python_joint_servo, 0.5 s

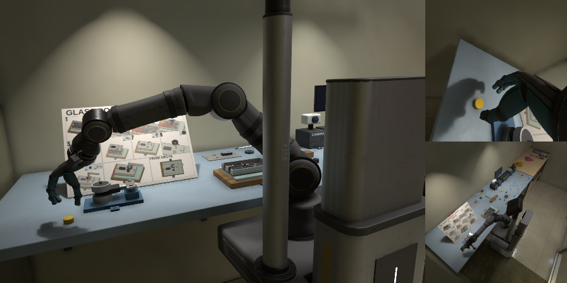R joints -62 37 18 68 -35 46 42, 259 559 59, 0 0 -100, 65 76 0, 51, tips 13 8 105, 20 71 106, 5 71 106. Torso joints 423. Base. Camera -505 493 339, 89 -40 -21, -41 -91 -4
arm.servo_j([-1.083, 0.642, 0.313, 1.187, -0.609, 0.803, 0.725])
arm.gripper.move(0.051)
arm.move_thumb(0.013, 0.008, 0.105)
arm.move_index(0.020, 0.071, 0.106)
arm.move_middle(0.005, 0.071, 0.106)
torso.move(0.423)
base.move(0.000, 0.000, 0.000)

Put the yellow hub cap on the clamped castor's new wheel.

arm.servo_j([-1.087, 0.649, 0.306, 1.204, -0.618, 0.780, 0.739])
arm.move_index(0.020, 0.072, 0.106)
arm.move_middle(0.006, 0.071, 0.106)
